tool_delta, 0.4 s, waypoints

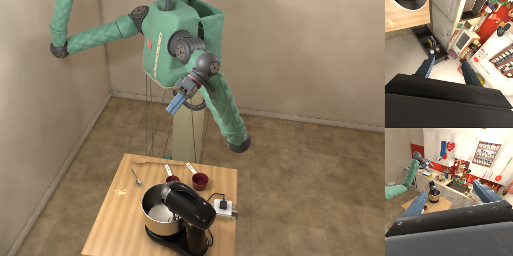R -503 471 1520, 38 7 -92, -84 -38 -37, 110. L -31 676 902, -58 65 -49, -12 -67 -73, 65. Camera 1309, 4 64 77, 100 -6 0

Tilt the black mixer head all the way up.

R500500500500500500500 L565460574519538530500
